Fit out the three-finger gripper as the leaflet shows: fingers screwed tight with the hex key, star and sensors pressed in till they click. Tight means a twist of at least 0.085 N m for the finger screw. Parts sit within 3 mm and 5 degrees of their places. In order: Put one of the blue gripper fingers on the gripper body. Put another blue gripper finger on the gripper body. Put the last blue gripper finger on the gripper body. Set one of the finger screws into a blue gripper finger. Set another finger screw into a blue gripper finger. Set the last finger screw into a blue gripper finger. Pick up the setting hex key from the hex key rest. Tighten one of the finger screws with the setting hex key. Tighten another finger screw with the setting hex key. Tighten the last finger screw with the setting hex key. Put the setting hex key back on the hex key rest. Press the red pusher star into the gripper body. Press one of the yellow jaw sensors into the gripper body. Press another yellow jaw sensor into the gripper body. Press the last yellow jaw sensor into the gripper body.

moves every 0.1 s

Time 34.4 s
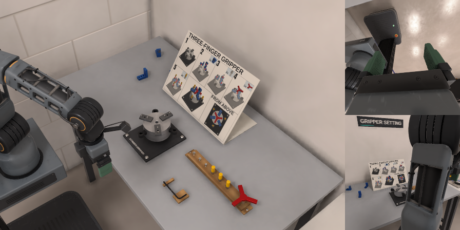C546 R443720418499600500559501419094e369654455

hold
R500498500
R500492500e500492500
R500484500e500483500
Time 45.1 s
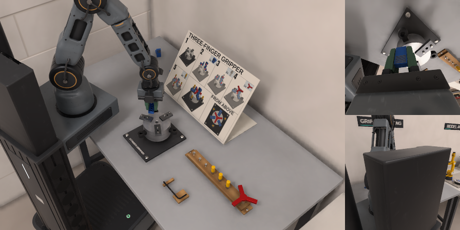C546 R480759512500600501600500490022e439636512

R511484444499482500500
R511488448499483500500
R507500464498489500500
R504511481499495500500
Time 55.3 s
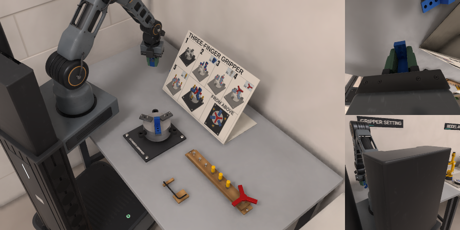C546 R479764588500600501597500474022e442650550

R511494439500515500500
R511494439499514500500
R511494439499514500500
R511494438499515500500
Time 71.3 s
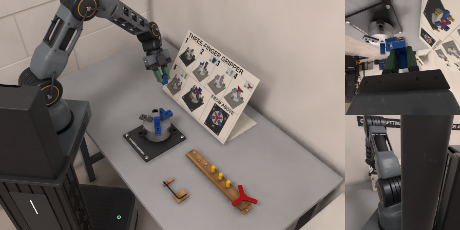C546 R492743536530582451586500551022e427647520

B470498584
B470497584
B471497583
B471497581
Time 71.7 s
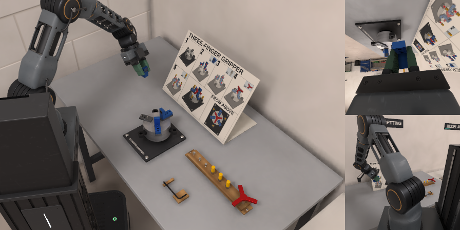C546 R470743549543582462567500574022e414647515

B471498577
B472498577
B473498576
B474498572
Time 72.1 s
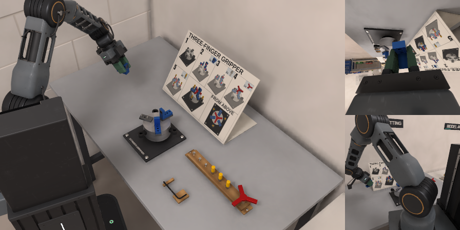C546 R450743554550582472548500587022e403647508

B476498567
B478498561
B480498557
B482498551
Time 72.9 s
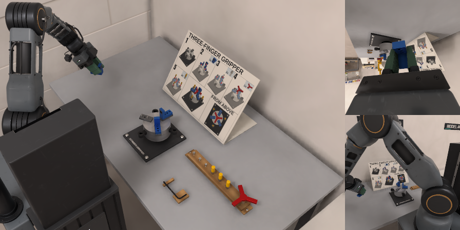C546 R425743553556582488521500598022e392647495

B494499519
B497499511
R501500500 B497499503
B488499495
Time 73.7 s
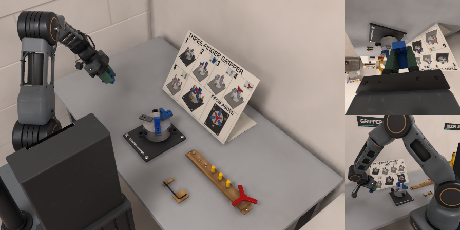C546 R439743539556582486524500597022e405647482

R501499499 B440503455
B443503456
B448503461
B456503468
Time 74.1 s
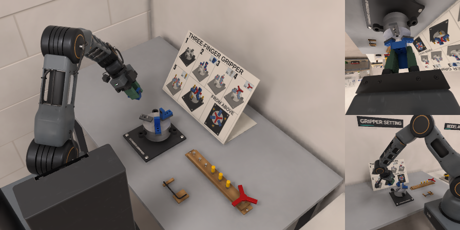C546 R470743512554582479537500593022e426647462

B468502477
B482502488
R497500502
R498500502
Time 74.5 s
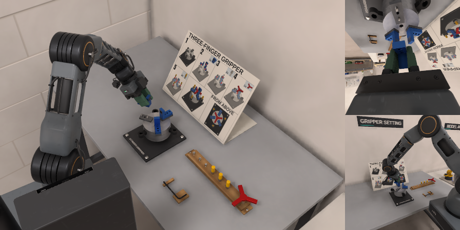C546 R477743505553582477540500592022e433647454

hold
hold
hold
hold
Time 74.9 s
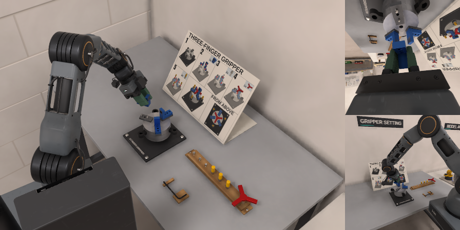C546 R476743505553582477540500592022e433647454

R500500500
hold
hold
R503499499 B500500500
R505502498499500500500
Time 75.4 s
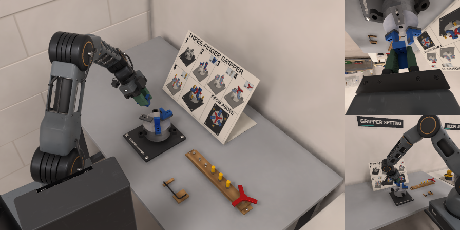C546 R476743505553582477540500592022e433647454

R504519498
R501536500
R500537500
R500527500
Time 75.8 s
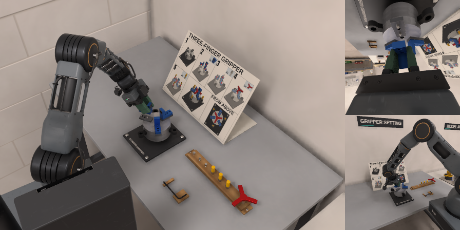C546 R478754505553581476540501592022e435653460

R499514499
hold
hold
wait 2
R501501500
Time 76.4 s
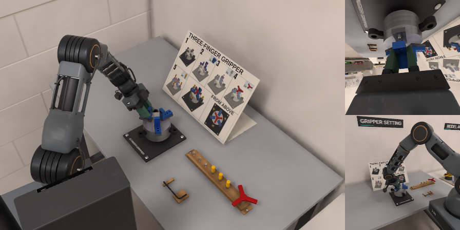C546 R477758505553581477540500592022e436655462

R501503501
R501505501
R500506500
R500506500
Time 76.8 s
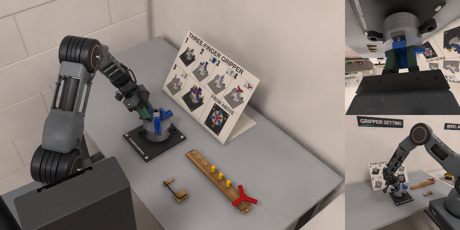C546 R478760505553581477540500592022e436656462

R500506500
R500500500
hold
hold
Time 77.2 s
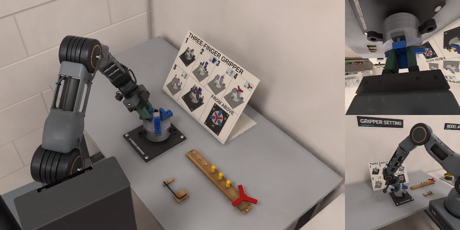C546 R478760505553581477540500592022e436656462

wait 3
R500501500
R500502500
hold
R500502501
hold
R499502501
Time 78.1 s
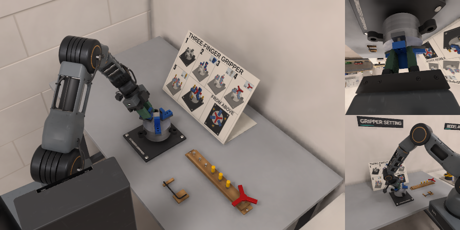C546 R478760505553582477540500592022e436656463

hold
R498502500
hold
R500499499
R501499498
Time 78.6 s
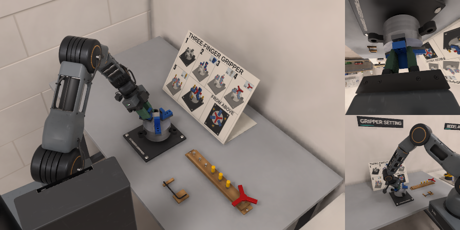C546 R477761505553581477540500592022e436656463

hold
R501500499
hold
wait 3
R500501499
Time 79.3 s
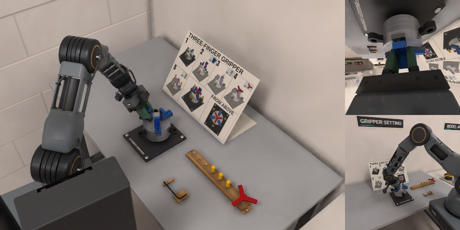C546 R477760505553582477540500592022e436656463

R500503499
R500504499
hold
hold
hold
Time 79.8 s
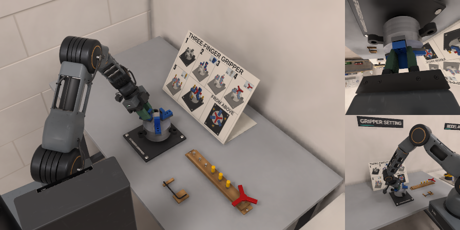C546 R477762505553582477540500592022e436657463

R501501499500501500514
hold
hold
hold
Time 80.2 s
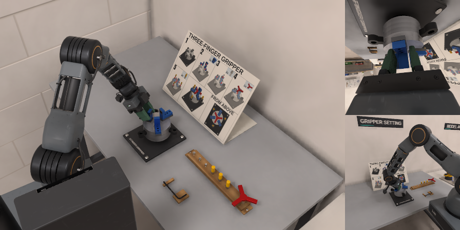C546 R478762505553582477540500591036e436657463

hold
hold
R500492500
R500480501
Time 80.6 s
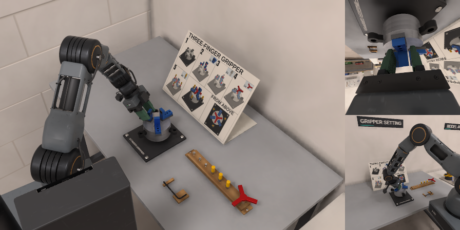C546 R478759505553582476541500591036e436656463

R501465500
R503453498
R509456493501508502486
R518473486504523506500
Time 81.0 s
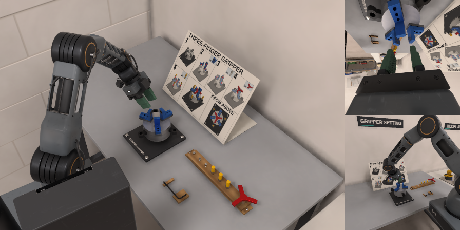C546 R480742502548583473549500587036e435648454

R527495480507536510500
R533510476509543511500
R535518475512546510500
R536521475514547507500
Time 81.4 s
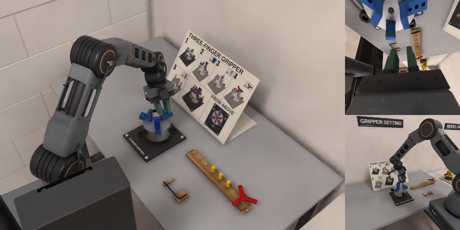C546 R494746492514593467592500540022e448650451

R537521475515546504500
R539520476516546502500
R539520477516547499500
R538521478515546497500
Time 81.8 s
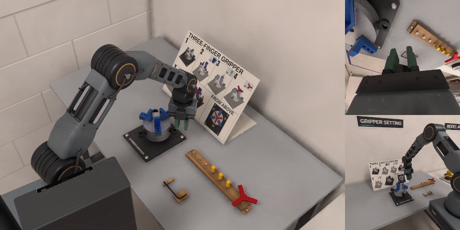C546 R511756482496599487596500471022e462653445

R534525480513540495500
R526531485509529495500
R516533491505517497500
R507530496
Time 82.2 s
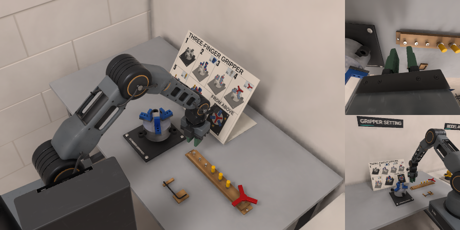C546 R521769476499600500577501437022e471659441

R501520499
R499509500500499499500
hold
hold
hold
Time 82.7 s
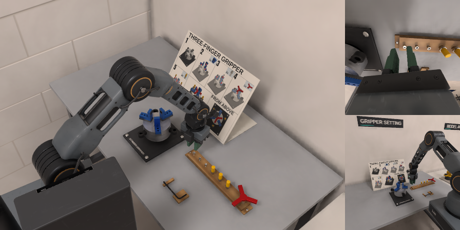C546 R521773476500600500578500437022e473662442

R501510500
R503520500
R503524499
R502521499
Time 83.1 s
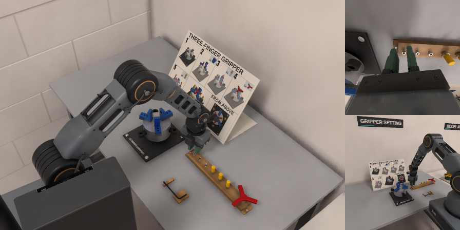C546 R521778476500600500578500437022e475666444

R501512499
hold
hold
R500500500500500500478
hold
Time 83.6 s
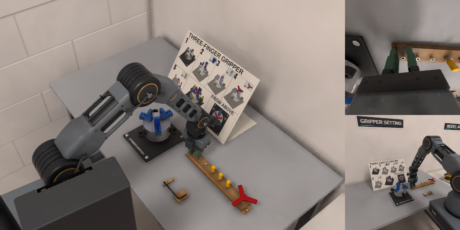C546 R522783475500600500578500437022e477669444

hold
hold
hold
hold
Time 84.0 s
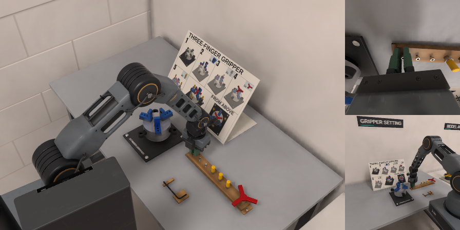C546 R522783475500600500578500437009e477669444

hold
hold
R500488500
R500475501
R498461503
